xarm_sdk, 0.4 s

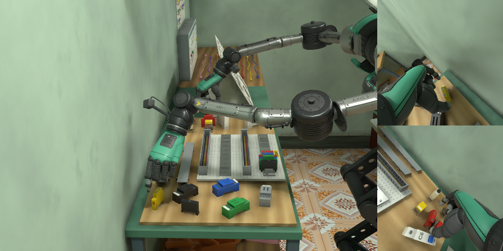R 615 -336 86, 0 1 -100, 96 29 0, 44, tips 15 7 124, 15 87 126, 7 44 74, -10 40 66, -21 40 59. L 727 227 89, 20 -6 -98, -29 -96 0, 43, tips 15 -7 124, 15 -87 126, 6 -43 75, -10 -40 66, -22 -39 60. Base. Camera 529 1253 664, 9 -92 -38, -100 -8 -5
right.set_servo_cartesian([614.6, -335.9, 86.1, 180.0, -0.4, 106.8])
right.set_gripper_position(387)
right.move_thumb(14.8, 6.5, 124.4)
right.move_index(15.3, 86.9, 125.7)
right.move_middle(6.5, 43.7, 74.5)
right.move_ring(-9.9, 40.0, 66.2)
right.move_little(-21.0, 39.5, 59.5)
left.set_servo_cartesian([727.2, 227.0, 89.3, 179.9, -12.2, -16.6])
left.set_gripper_position(384)
left.move_thumb(15.4, -6.5, 124.0)
left.move_index(15.4, -86.6, 125.6)
left.move_middle(6.2, -43.2, 74.5)
left.move_ring(-10.0, -40.1, 66.0)
left.move_little(-21.5, -39.2, 59.7)
base.move(0.0, 0.0, 0.0)

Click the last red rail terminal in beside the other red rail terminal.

right.set_servo_cartesian([614.0, -335.8, 78.9, 179.8, -0.3, 106.7])
right.set_gripper_position(389)
right.move_thumb(14.8, 5.8, 124.4)
right.move_index(15.3, 87.0, 125.6)
right.move_middle(6.6, 43.7, 73.7)
right.move_ring(-9.9, 40.0, 65.7)
right.move_little(-20.8, 39.5, 59.5)
left.set_servo_cartesian([726.9, 226.9, 89.5, 179.9, -12.2, -16.6])
left.set_gripper_position(386)
left.move_thumb(15.3, -6.3, 124.0)
left.move_index(15.5, -86.1, 125.8)
left.move_middle(6.2, -43.2, 74.6)
left.move_ring(-10.0, -40.1, 66.3)
left.move_little(-21.0, -39.3, 60.0)
